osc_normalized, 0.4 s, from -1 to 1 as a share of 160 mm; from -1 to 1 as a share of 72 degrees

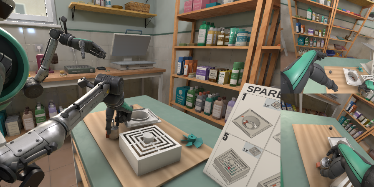R 359 -291 49, -8 16 -98, 93 36 -2, 33, tips 15 13 125, 15 80 125, 6 43 74, -10 40 66, -21 39 60. L 491 7 298, -2 -78 -63, -99 11 -11, 96, tips 15 12 123, 21 -106 124, 4 -106 125, -13 -107 122, -28 -104 102. Camera 18 -710 338, 73 62 -28, 65 -76 1

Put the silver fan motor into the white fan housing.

[0.000, 0.000, -0.004, 0.000, 0.000, 0.000, 0.48, 0.000, 0.038, 0.000, 0.000, -0.032, 0.000, 0.000, 0.000, 0.000, 0.000, 0.000, 0.000, 0.000, 0.000, 0.000, 0.000, 0.000, 0.000, 0.000, 0.000, 0.000, -1.00, 0.000, 0.000, 0.000, 0.000, 0.000, 0.000, 0.000, 0.000, 0.000, 0.000, 0.000, 0.000, 0.000, 0.000, 0.000]
